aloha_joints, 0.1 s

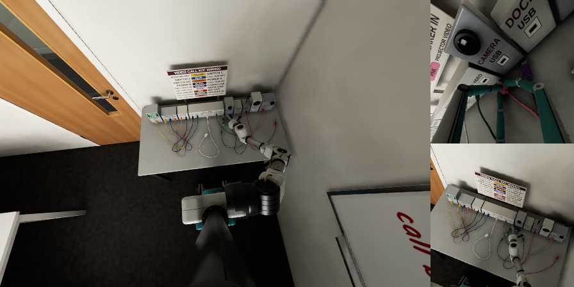R joints 37 39 -77 68 -30 -11 -85, 727 -187 18, 77 29 -56, -53 -20 -83, 10, tips 0 -5 195, 14 3 198, -14 2 198. Torso joints 484. Base. Camera 33 -16 1203, 36 -4 -93, -13 -99 0
[0.648, 0.689, -1.346, 1.185, -0.524, -0.191, -1.478, 0.06, 0.000, -0.005, 0.195, 0.014, 0.003, 0.198, -0.014, 0.002, 0.198, 0.484, 0.000, 0.000, 0.000]

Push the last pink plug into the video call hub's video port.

[0.712, 0.736, -1.434, 1.265, -0.459, -0.244, -1.472, 0.12, 0.000, 0.007, 0.189, -0.020, -0.010, 0.182, 0.020, -0.011, 0.181, 0.484, 0.000, 0.000, 0.000]
